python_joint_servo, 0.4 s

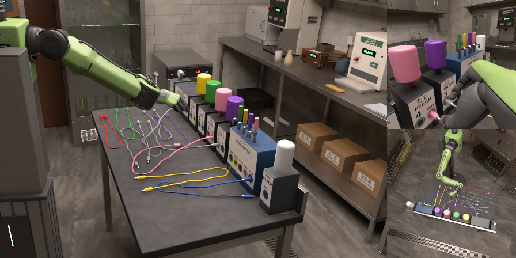R joints -12 58 99 -109 154, 314 -633 206, 24 -61 -75, -79 -57 22, 17, tips 15 24 124, 15 70 125, 6 43 74, -10 40 66. Torso joints 858. Base. Camera -1235 -442 845, 90 -14 -42, -13 -99 4
arm.servo_j([-0.202, 1.016, 1.721, -1.909, 2.685])
arm.gripper.move(0.017)
arm.move_thumb(0.015, 0.024, 0.124)
arm.move_index(0.015, 0.070, 0.125)
arm.move_middle(0.006, 0.043, 0.074)
arm.move_ring(-0.010, 0.040, 0.066)
torso.move(0.858)
base.move(0.000, 0.000, 0.000)

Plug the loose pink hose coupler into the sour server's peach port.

arm.servo_j([-0.202, 1.017, 1.721, -1.907, 2.685])
base.move(-0.048, -0.002, 0.098)
